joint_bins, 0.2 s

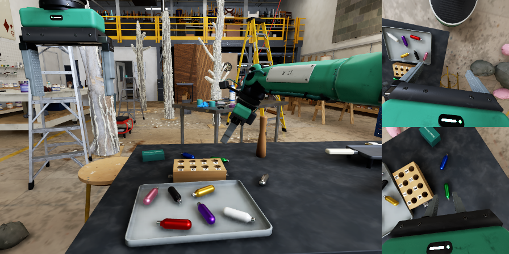R joints 79 43 -77 61 -78 74 -57, 770 -335 91, 17 43 -89, 94 -34 1, 36. L joints 98 18 -78 102 -80 102 -94, 501 -7 259, 0 0 -100, 0 100 0, 110. Torso joints 622. Camera 129 -193 274, 97 -4 -22, -5 -100 0

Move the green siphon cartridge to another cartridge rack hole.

125 126 128 124 129 125 129 83 128 128 128 128 128 128 128 255 128
